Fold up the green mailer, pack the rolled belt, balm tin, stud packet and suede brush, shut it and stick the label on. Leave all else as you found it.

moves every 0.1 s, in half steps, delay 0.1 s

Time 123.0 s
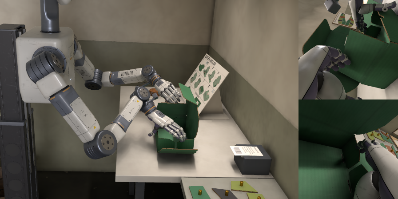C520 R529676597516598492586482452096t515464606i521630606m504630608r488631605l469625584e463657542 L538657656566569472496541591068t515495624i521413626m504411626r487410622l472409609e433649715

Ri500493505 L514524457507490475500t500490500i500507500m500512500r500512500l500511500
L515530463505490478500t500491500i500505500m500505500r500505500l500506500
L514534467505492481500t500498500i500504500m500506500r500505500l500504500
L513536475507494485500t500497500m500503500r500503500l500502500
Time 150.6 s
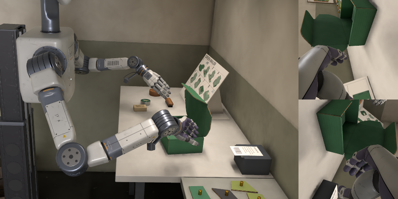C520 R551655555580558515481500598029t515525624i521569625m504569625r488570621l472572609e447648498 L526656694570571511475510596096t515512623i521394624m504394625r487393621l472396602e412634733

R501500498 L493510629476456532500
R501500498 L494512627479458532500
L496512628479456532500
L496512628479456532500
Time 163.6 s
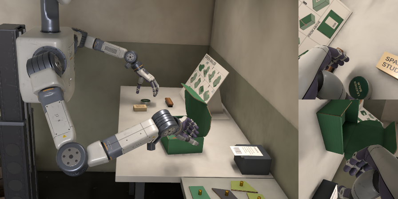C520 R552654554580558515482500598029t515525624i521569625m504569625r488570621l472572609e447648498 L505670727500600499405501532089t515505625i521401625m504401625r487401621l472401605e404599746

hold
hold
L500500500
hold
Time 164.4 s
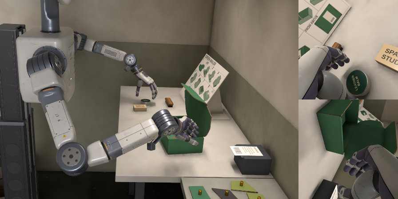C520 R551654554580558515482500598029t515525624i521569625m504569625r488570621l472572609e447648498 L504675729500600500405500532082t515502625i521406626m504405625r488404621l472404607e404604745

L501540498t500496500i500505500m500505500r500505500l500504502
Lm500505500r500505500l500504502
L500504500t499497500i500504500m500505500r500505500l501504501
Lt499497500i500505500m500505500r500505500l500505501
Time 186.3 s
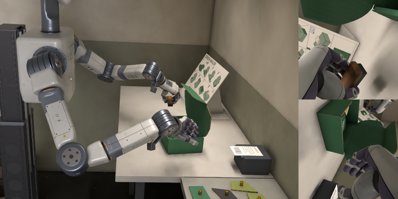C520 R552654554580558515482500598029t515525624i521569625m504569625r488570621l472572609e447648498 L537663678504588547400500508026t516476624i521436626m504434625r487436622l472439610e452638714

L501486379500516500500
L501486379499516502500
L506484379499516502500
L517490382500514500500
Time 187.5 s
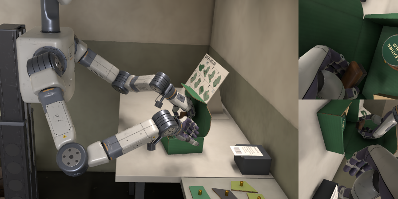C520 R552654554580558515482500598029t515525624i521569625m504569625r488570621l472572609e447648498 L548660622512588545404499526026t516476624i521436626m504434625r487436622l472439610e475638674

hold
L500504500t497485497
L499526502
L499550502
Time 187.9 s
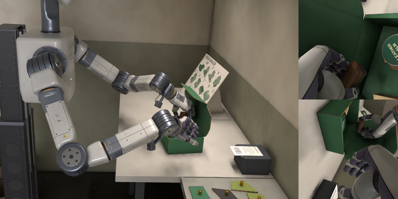C520 R552655554580558515482500598029t515525624i521569625m504569625r488570621l472572609e447648498 L548661622512588545404500527026t515476624i521436626m504434625r487436622l472439610e475638675

L497564500
L498564499
L500564500
L500558500t499484496i500506498m500504499r501504499
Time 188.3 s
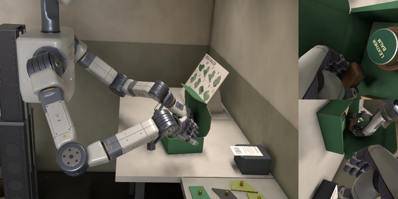C520 R552655555580558515482500598029t515525624i521569625m504569625r488570621l472572609e447648498 L547672622512588545404500527026t514476625i521437625m504435625r487436622l472439610e472643675

L500544500
L498530499
L498514499
hold
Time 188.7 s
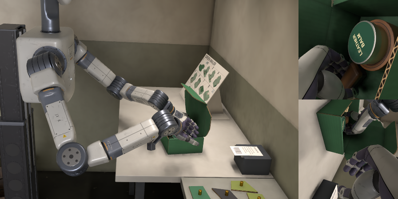C520 R552654555580558515482500598029t515525624i521569625m504569625r488570621l472572609e447648498 L547681622512588545404500526026t514476625i521436625m504434626r488436622l472439610e469646674

L500500500
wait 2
Lt500492498i500503499m500502499r500502499
Lt500501500i500501500m500501500r500501500
Lt500502500i500498500m500498500r500498500l500498500
Lt500504500i500496500m500495500r500495500l500495500
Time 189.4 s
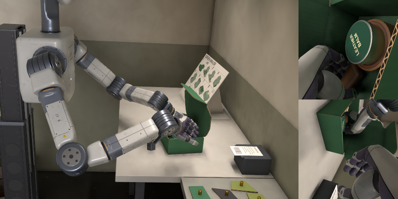C520 R552654554580558515482500598029t515525624i521569625m504569625r488570621l472572609e447648498 L547682622512588545404500527027t515477625i521436625m504434626r488436622l472439610e469646674

Lt500507500i500489500m500490500r500487500l499487500
Lt500505500m500492500r500490500l500489500
Lt500501500l501489500
Li500498500
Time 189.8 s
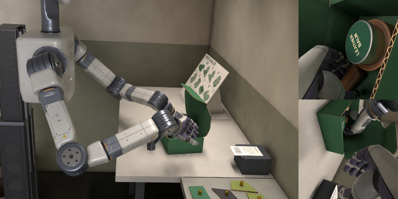C520 R552654555580558515482500598029t515525624i521569625m504569625r488570621l472572609e447648498 L547682622512588545404500527042t514483625i521427625m504426626r488425622l472429610e469646674

hold
hold
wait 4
L500492500
L500476500e508488506
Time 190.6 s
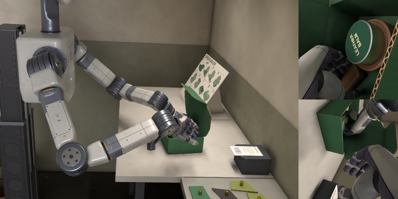C520 R552654554580558515482500598029t515525624i521569625m504569625r488570621l472572609e447648498 L547682622512588545404500527042t515482625i521425625m504424626r488424622l473423610e469646674

L500454500e515482507
L500432500m500501500e519476505
R504490508504508508500 L502422501500500500500e520476504
R509472523509526523500 L502416501e523470501
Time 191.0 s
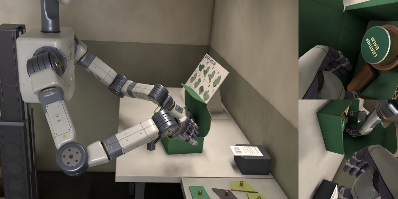C520 R552654555580558515482500598029t515525624i521569625m504569625r488570621l472572609e447648498 L547672622512588545404500527042t515482625i521425625m504425626r488424622l473423610e471643675

R515458535515538535500 L487434523494502492500
R517452540518544541500 L462462562479506478500
R517452540518544541500 L449488600467508468500
R515450541517544540500 L456498617464508462500
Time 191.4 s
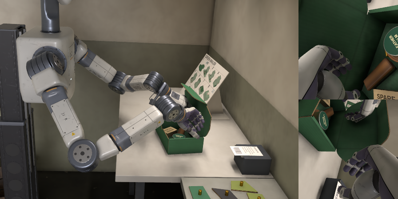C520 R554647560566575503509488599029t515525624i521569625m504569625r488570621l472572609e455646502 L543661629522590537405512529042t515482625i521425625m504425626r488424622l473423610e470642683

R515452538518544541500 L472502619462508461500
R519454534518544541500e564480558 L485504619462510461500e363492639
R520456532518544541500 L496504618462510461500e367478619
R518456535518544541500 L509500616463510460500e379478587
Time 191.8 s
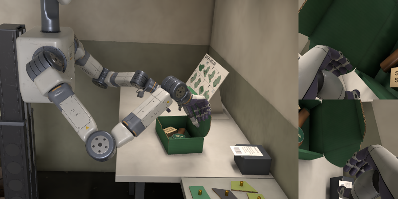C520 R557638568542591497542484589029t515525624i521569625m504569625r488570621l472572609e468643512 L539660652548587511414544527042t515482625i521425625m504425626r488424622l473423610e445645712

R513464529515536533500 L528496608462510458500
R509480515 L550488597462512458500
R503496503502506504500 L550490575471508469500
L529496537484504485500
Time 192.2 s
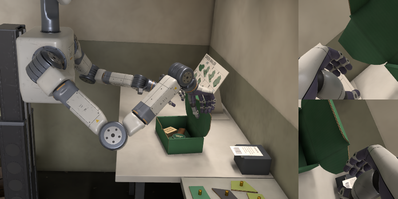C520 R558633573525597498561486578029t515525624i521569625m504569625r488570621l472572609e477638521 L547658672570570486432571518042t515482625i521425625m504425626r488424622l473423610e425643724

R500500497500500500500
L500500500
hold
hold
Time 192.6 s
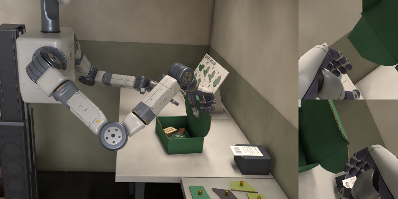C520 R558633572524597498562486578029t515525624i521569625m504569625r488570621l472572609e477637521 L549657674572567482435574516042t515482625i521425625m504426626r488424622l473423610e424646722

hold
Lt505497500i500496500m500499500
Lt528485498i501481499m500488502r500496500l499499499
Lt549463486i503459492m500465502r498476500l496490498
Lt549444469i505441476m500436487r497456494l492477494
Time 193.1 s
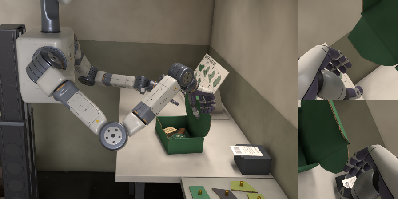C520 R558633572525597498561486578029t515525624i521569625m504569625r488570621l472572609e477637521 L549657674572567482435574516043t531475625i521414625m504419627r488422622l473423609e424646722

Lt523435456m501437477r496443480l490464484
Lt494445459i503473480m501463481r496456477l492468481
Lt484467476i501490490m501488491l495478483
Lt489487490i501497497m500501500r499492493l498491492
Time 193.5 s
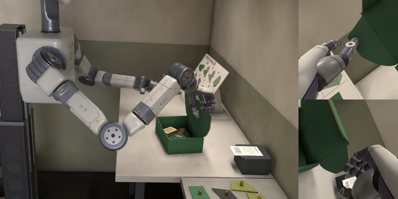C520 R558633572525597498561486578029t515525624i521569625m504569625r488570621l472572609e477637521 L549657674572567482435574516032t565404579i526360601m504353609r483362604l462385593e424646722

Lt496502504i501507507m500526515r501508507l499498498
Lt494512513i502515514m500579511r503552521l502519513
Lt486518518i502525519m501602472r506596498l510563511
Lt479520517i502521514m501578445r507591456l517581478
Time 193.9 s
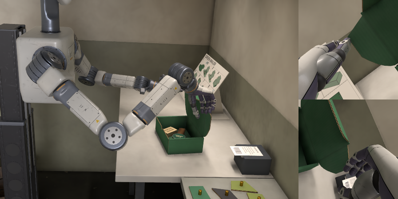C520 R558633572525597498561486578029t515525624i521569625m504569625r488570621l472572609e477637521 L549657674572567482435574516002t554404584i528368609m504406626r484388618l462390596e424646722

Lt481512508m501532448r509554442l513560456
Lt489507502i500509504r504512458l509524459
Lt496503498m500500493r499500485l503501480
Lt499503500m500499494r499499494l501499493
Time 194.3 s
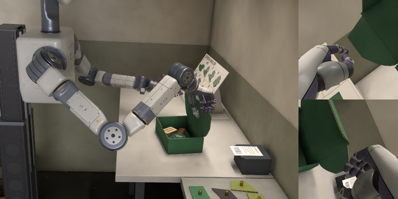C520 R558633572525597498561486578029t515525624i521569625m504569625r488570621l472572609e477637521 L549657674572567482435574516000t533420595i529387620m505461569r491463563l477463560e424646722

Rt504501501i500505501m500501501
Rt528515498i501524500m500514504r499505501l500501500 Li500501500
Rt548535485i503549491m500541502r498523502l497509500
Rt548553468i504559479m500561492r496553493l492525495
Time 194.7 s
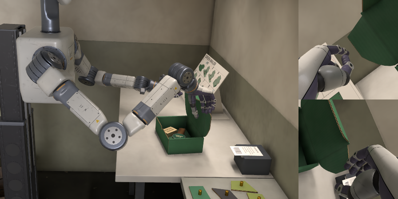C520 R558633572525597498561486578034t531531625i522583626m504577628r487572622l472572609e477637521 L549657674572567482435574516000t533422595i529390621m505460564r490462559l478462555e424646722

Rt522561456i504547476m500567475r496565478l489540485
Rt495551460i503528480r497547479l492537481
Rt487528478l496524484
Rt491508496i501503497m500504496
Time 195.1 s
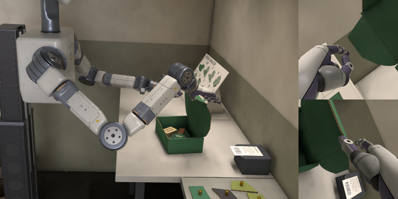C520 R558633572525597498561486578032t565598577i526640601m504649607r483639604l462614594e477637521 L549657674572567482435574516000t533422595i529390621m505460564r490462559l478462555e424646722

Rt498495508i501492507m500475516r500493506l499501499
Rt493488514i502482515m501419517r503445519l501481511
Rt483483516i502476518m501393478r507404493l510437510
Rt476483512i502481512m501418442r507409453l516420477
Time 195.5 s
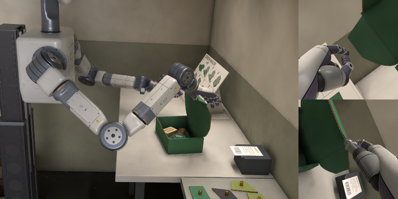C520 R558633572525597498561486578005t556594586i528630610m504599627r484610620l462608597e477637521 L549657674572567482435574516000t533422595i529390621m505460564r490462559l478462555e424646722

Rt480488507r507451438l514441456
Rt488494501i500492504l509478456
Rm500501493
Rt500498500r500500496l501501493
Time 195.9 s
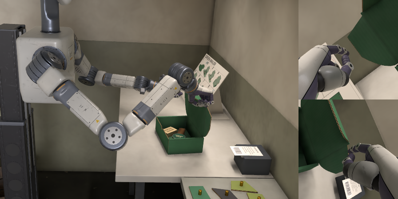C520 R558633572525597498561486578000t533580595i529613620m505540566r490538561l478537559e477638521 L549657674572567482435574516000t533422595i529390621m505460564r490462559l478462555e424646722

R499502507 L498500496
R496502517t501498501i500499500m500500499 L497500487
R494500526t500499500 L495500481
R492500529 L493500477
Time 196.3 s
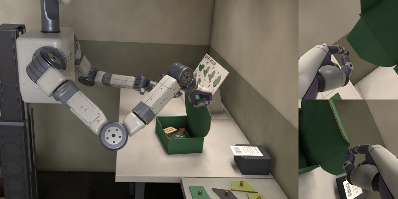C520 R558633574525597498562486578000t533578595i529610621m505540564r491537558l478538555e477638522 L548657673572567482435574516000t533422595i529390621m506460564r490462559l478462555e424646722

R494500523 L491500480
R497500513 L488500483
L482500488
L476498488
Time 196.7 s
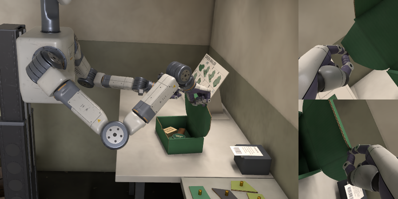C520 R557633578525597498562486578000t533578594i529609622m505540564r491537558l478538555e478638524 L546657669572567483435574515000t533422595i528390621m505460564r490462559l478462555e423648720

L471498484
L468500479
Ri501502499 L467500471i502499500
L468498461i504499500
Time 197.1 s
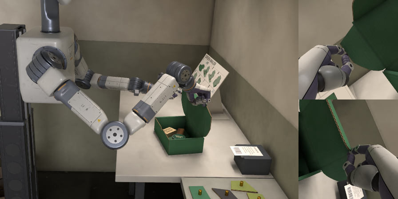C520 R557633578525597498562486577000t533578594i527607622m505540564r491537558l478538555e478638524 L541657666572567483435574515000t533422595i526391621m505460564r490462559l478462555e419650719

Ri502504499 L471500453i504498500
Ri504505498 L477500445
Ri504506498 L486500445i505498499
Ri505506498 L496500445i506498499
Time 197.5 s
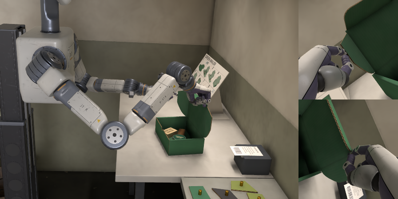C520 R557633577525597498562486577000t533578594i526607622m505540564r491537558l478538555e478638524 L535657658573566482435575515000t533422595i527390622m505460564r490462559l478462555e416654715

Ri505506498 L505502447e523514475
Ri505505498 L512500448i505498499e531514471
Ri505505498 L513500459i503499499
Ri504505497 L508500478
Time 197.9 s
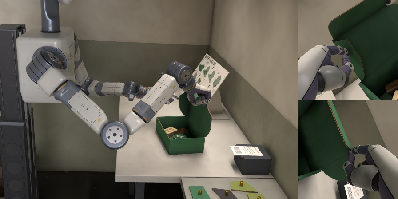C520 R557633578524597498562486577000t533578594i529610622m505540564r491537558l478538555e478638524 L536657647572567482435575515000t533422595i530390622m506460564r490462559l478462555e419658709

Li501499498
Ri503504497
Ri503502499
Ri502501500 Li500498499
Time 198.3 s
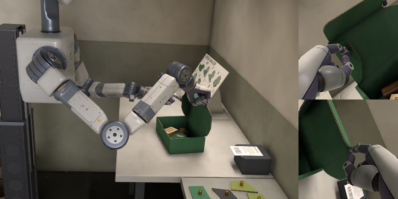C520 R557633578524597498562486577000t533578594i530613620m505540564r491537558l478538555e478638524 L537657646572567482435575515000t533422595i531390620m505460564r490462559l478462555e421659707

Ri502501500 L497500513i500497499
Ri501500500 L487500538
R502500491i501500500 L488500560i500497500
R506500471 L498500568i499498500
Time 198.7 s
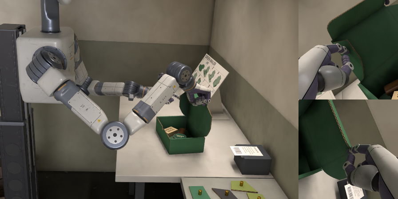C520 R557633578524597498562486577000t533578594i530612621m505540564r491537558l478538555e478638524 L535657651572567482435574516000t533422595i531388620m506460564r490462559l478462555e419658710

R511506442509502495500i499499500 L510500567i499500501
R520514416525506485500i498498501 L518502566i498503502
R525528412539510478500i498498501 L516484547506502508500i499504502
R531540430544510474500 L508454519518506522500i499503501
